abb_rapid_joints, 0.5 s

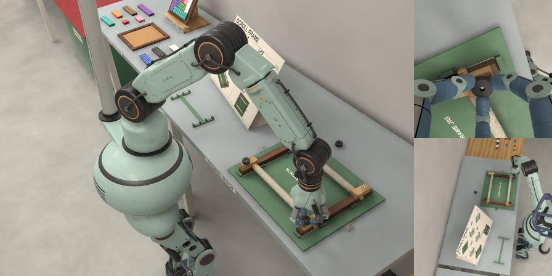R joints 63 44 93 7 41 166, 238 -491 65, 0 0 -100, -59 81 0, 20, tips 0 -19 145, 15 9 144, -16 9 144. Torso joints 314. Base. Camera -298 -1018 1047, 33 67 -66, 86 -51 -10
MoveAbsJ [63.2,44.0,93.4,6.5,40.7,165.7], vmax, fine, tool0;
g_MoveTo 20.3;
Set_thumb [0.0,-19.0,144.5];
Set_index [14.9,8.8,144.4];
Set_middle [-15.9,8.9,144.3];
Set_torso [314.2];
Set_base [0.0,0.0,0.0];

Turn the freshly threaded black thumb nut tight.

MoveAbsJ [63.2,43.9,93.4,6.5,40.8,136.8], vmax, fine, tool0;
g_MoveTo 23.2;
Set_thumb [0.0,-20.0,144.5];
Set_index [16.0,9.8,144.4];
Set_middle [-17.0,9.9,144.4];
Set_base [0.0,-0.1,0.0];
